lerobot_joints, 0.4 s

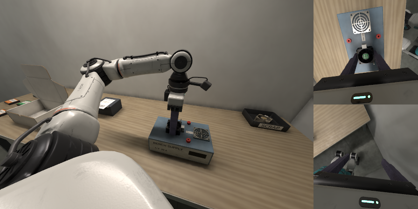R joints -15 142 39 82 -41 105 -155, 396 -315 306, 0 0 -100, 0 -100 0, 128. L joints 122 66 -104 116 109 -99 -2, 377 306 97, 0 0 -100, -78 -62 0, 59. Torso joints 206. Base. Head 54 30. Camera 122 73 400, 50 70 -50, 81 -58 0
{"right_j1.pos": -15.4, "right_j2.pos": 142.2, "right_j3.pos": 38.6, "right_j4.pos": 82.0, "right_j5.pos": -40.6, "right_j6.pos": 105.4, "right_j7.pos": -155.4, "right_grip.pos": 100, "left_j1.pos": 122.4, "left_j2.pos": 66.4, "left_j3.pos": -103.7, "left_j4.pos": 116.0, "left_j5.pos": 108.6, "left_j6.pos": -99.1, "left_j7.pos": -1.9, "left_grip.pos": 46, "t1.pos": 206.5, "forward.pos": 0.0, "left.pos": 0.0, "turn_left.pos": 0.0, "pan.pos": 54.5, "tilt.pos": 30.2}

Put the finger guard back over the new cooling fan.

{"right_j1.pos": -15.4, "right_j2.pos": 142.2, "right_j3.pos": 38.6, "right_j4.pos": 81.9, "right_j5.pos": -40.6, "right_j6.pos": 105.5, "right_j7.pos": -155.4, "right_grip.pos": 100, "left_j1.pos": 122.2, "left_j2.pos": 66.5, "left_j3.pos": -103.9, "left_j4.pos": 116.3, "left_j5.pos": 108.3, "left_j6.pos": -98.8, "left_j7.pos": -1.8, "left_grip.pos": 59, "t1.pos": 206.3, "forward.pos": 0.1, "left.pos": -0.1, "turn_left.pos": 0.0, "pan.pos": 54.5, "tilt.pos": 30.2}
